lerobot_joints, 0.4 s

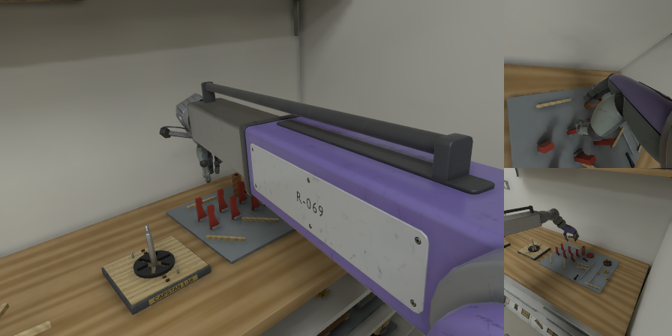R joints 13 88 273 -24 -58 42, 872 -236 119, 0 0 -100, 67 -74 0, 42, tips 15 19 122, 24 76 123, 6 76 123, -9 31 78, -18 32 70. Torso joints 698. Base. Camera 50 214 498, 75 -54 -37, -61 -79 -7
{"j1.pos": 12.6, "j2.pos": 87.9, "j3.pos": 273.1, "j4.pos": -23.8, "j5.pos": -58.4, "j6.pos": 42.4, "grip.pos": 45, "thumb_x.pos": 15.5, "thumb_y.pos": 19.4, "thumb_z.pos": 121.6, "index_x.pos": 23.5, "index_y.pos": 76.2, "index_z.pos": 123.1, "middle_x.pos": 6.3, "middle_y.pos": 76.1, "middle_z.pos": 122.6, "ring_x.pos": -9.0, "ring_y.pos": 31.1, "ring_z.pos": 78.1, "little_x.pos": -18.4, "little_y.pos": 32.2, "little_z.pos": 70.2, "t1.pos": 698.4, "forward.pos": 0.0, "left.pos": 0.0, "turn_left.pos": 0.0}

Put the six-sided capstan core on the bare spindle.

{"j1.pos": 15.6, "j2.pos": 87.0, "j3.pos": 292.5, "j4.pos": -24.3, "j5.pos": -57.6, "j6.pos": 52.6, "grip.pos": 45, "thumb_x.pos": 15.4, "thumb_y.pos": 19.3, "thumb_z.pos": 121.6, "index_x.pos": 23.5, "index_y.pos": 76.3, "index_z.pos": 123.0, "middle_x.pos": 6.3, "middle_y.pos": 75.7, "middle_z.pos": 122.6, "ring_x.pos": -9.1, "ring_y.pos": 30.9, "ring_z.pos": 77.6, "little_x.pos": -17.8, "little_y.pos": 32.7, "little_z.pos": 71.0, "t1.pos": 698.4, "forward.pos": 0.0, "left.pos": 0.0, "turn_left.pos": 0.0}
